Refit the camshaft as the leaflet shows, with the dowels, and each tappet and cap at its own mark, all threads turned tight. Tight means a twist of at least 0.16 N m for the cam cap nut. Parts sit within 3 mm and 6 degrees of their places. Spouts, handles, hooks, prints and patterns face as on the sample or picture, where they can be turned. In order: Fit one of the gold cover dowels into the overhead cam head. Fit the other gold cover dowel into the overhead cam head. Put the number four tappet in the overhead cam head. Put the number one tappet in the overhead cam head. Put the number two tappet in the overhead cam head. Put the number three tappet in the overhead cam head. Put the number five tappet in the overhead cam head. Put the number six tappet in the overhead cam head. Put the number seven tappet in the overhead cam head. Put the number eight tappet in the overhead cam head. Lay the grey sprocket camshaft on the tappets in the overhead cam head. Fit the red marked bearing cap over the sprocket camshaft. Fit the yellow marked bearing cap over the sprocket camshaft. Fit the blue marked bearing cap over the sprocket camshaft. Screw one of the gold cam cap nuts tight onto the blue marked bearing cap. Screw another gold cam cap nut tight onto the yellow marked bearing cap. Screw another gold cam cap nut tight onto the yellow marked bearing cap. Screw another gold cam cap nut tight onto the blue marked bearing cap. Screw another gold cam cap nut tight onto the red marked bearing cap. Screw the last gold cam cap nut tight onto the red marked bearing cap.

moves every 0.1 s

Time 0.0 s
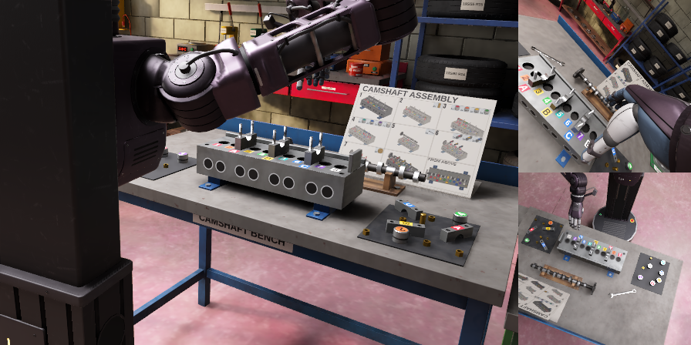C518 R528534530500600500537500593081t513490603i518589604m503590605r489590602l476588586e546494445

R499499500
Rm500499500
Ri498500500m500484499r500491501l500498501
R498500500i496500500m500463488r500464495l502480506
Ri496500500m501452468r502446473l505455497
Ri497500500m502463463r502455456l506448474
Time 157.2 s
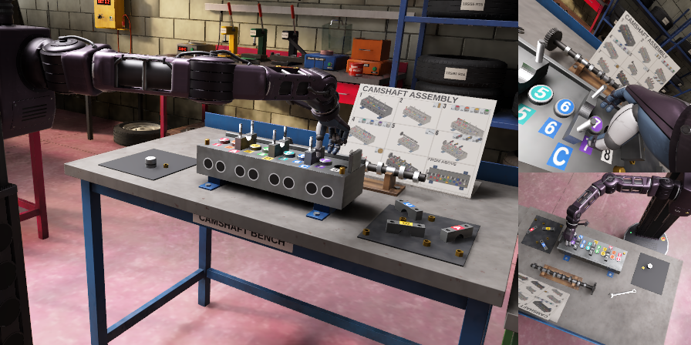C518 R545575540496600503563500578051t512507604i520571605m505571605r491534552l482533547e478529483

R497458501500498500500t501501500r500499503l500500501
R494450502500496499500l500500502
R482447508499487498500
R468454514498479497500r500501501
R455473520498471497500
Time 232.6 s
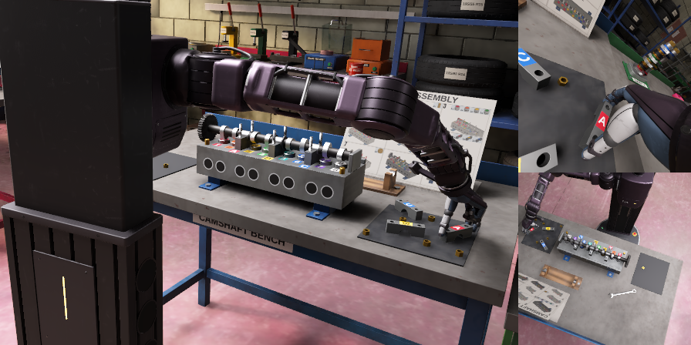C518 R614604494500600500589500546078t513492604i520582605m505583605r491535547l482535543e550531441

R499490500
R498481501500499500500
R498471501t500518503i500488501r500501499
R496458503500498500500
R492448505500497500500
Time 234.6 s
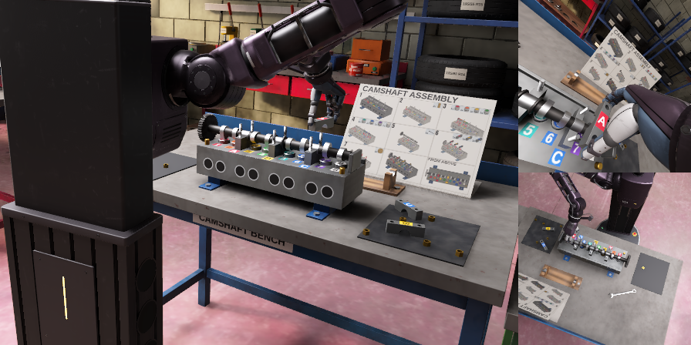C518 R538556543501600500565500576078t513492604i521582605m505583605r491536547l482535543e545489463

R439491538500492501500e481469559
R440491538501492501500e484483558
R439492538501493501500e490497558
R441495538501494501500e492509559
R443497537501494500500t500517503m500492501e487510558
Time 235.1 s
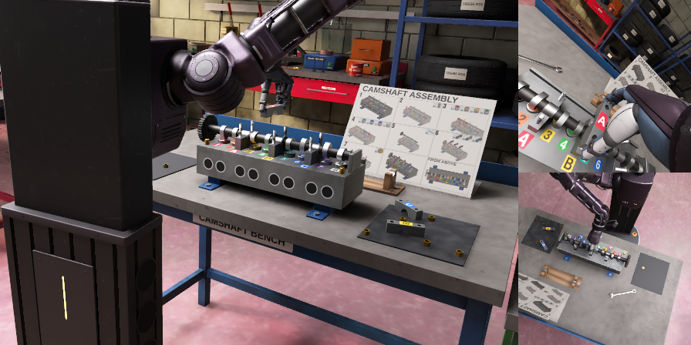C518 R508554561500600499556501583077t513492604i521582605m505583605r491536547l482535543e538481493

R452503532501495500500e485511551
R461508525501497500500e493523546
R476513516e503530533
R490515507e507528520
R498511502
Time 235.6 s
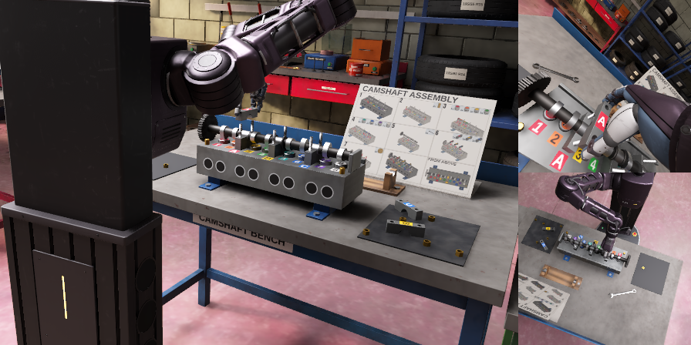C518 R495559570500600500552500585078t513492604i521582605m505582606r491536547l482535543e535492513

hold
hold
hold
hold
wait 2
R499499499
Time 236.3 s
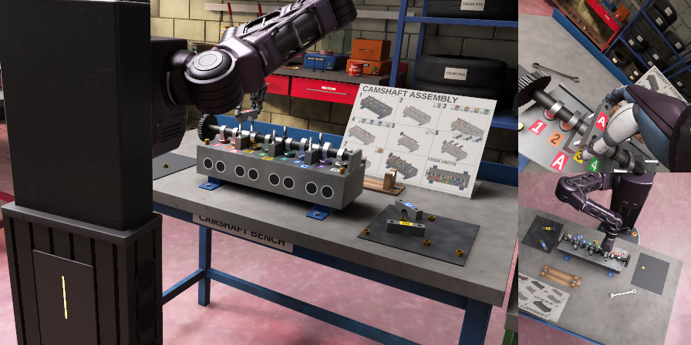C518 R495560570500600500552500585077t513492604i521581605m505582606r491536547l482535543e536493514

hold
R499500499
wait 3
R499499500503500501500
R500500500505499502500e501498495
R500501500
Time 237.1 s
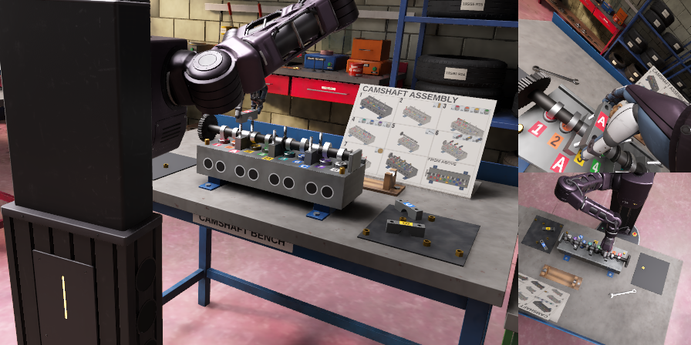C518 R495560570498600504552497585077t513492604i521581605m505582606r491536547l482535543e536493513

R499502499502500500500e497495499
R498503500t499517503
R499504500
R499506500
R499508499
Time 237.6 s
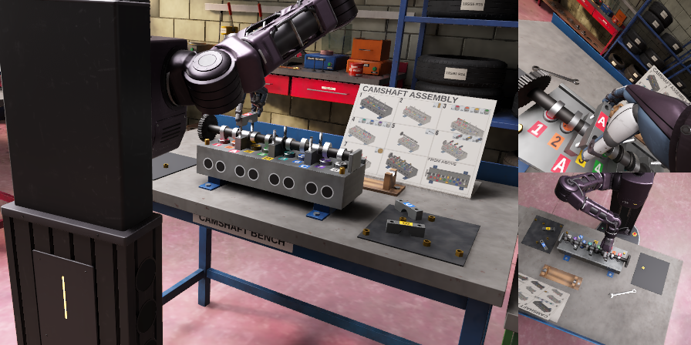C518 R495563571498600505552496585078t512492604i521581605m505582606r491536547l482535543e536492513

R499511499e503510505
R499513499e503513506
R499514500e504514506
R499513500e503512505
R499510499
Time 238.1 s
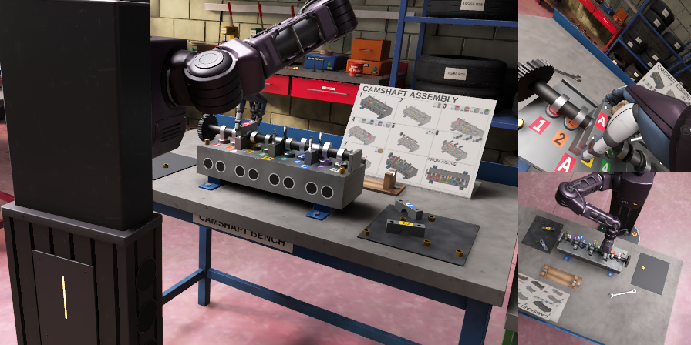C518 R495568571498600505552497585078t513492604i521581605m505582606r491536547l482535543e537498516

R499506499
hold
hold
R499500499
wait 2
Rt500508502i499494501m500496500
Rt500499500i500501500m500499500
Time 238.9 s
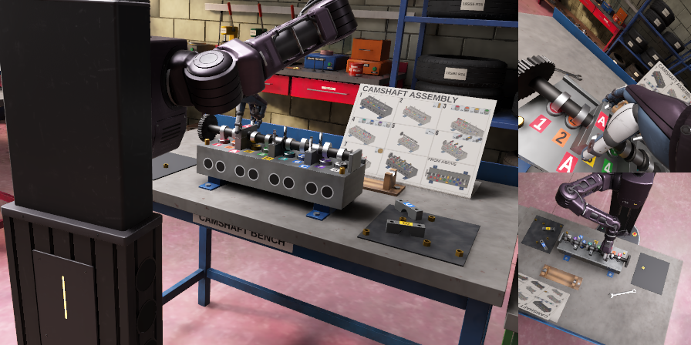C518 R495570570498600505552497585078t513491604i520581605m505583606r491536547l482535543e537499517

Rt500498499i500503500m500502500
R499499500t500497499i500504500m500504500
R499498500t499498499i500506499m500505500r500500501l500500501
R499496500t499499500i500506499m500505500r500498505l501498503
R499491500i500504499m500503499r500499504l500499503
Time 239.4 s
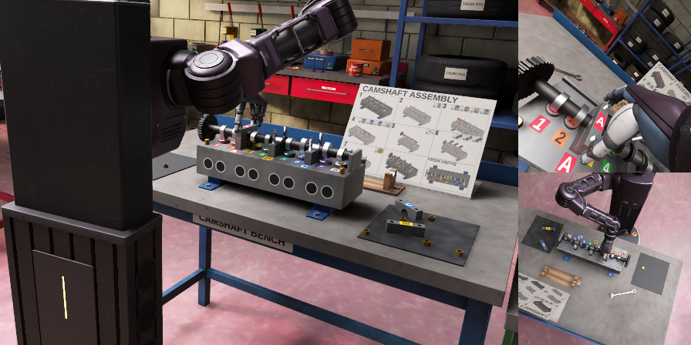C518 R495569570498600505552496585081t513488603i521590604m505588606r491535549l482534545e537499517

R498486500t500501500i499501500r500498506l501498505
R498483500l500499504
R498483499r500499504
R499484499e497486492
R499486499l500500501e496485493
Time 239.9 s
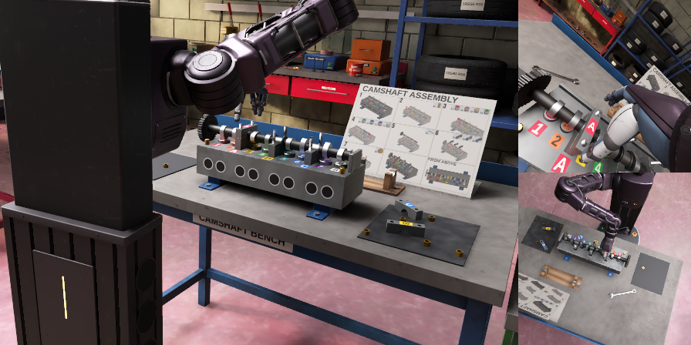C518 R495562570498600505552496585081t513489603i520590604m505589605r491533555l482533549e536493514

R499492500e497490496
hold
hold
hold
hold
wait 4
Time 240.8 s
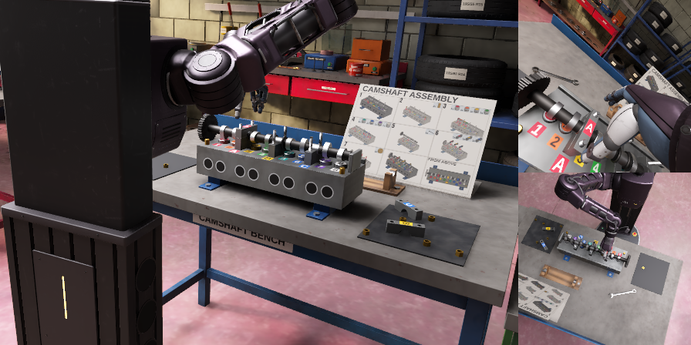C518 R495560570498600505552496585081t513489603i520590604m505589605r491533555l482533550e535491513

R499491500t500518502i500488501m500488500
R500483498
R507475493500499500500t500517501i500487500m500488500
R517474485t500511500i500489500m500488500
R531480475499497500500t500505500i500488500m500488500e522497451
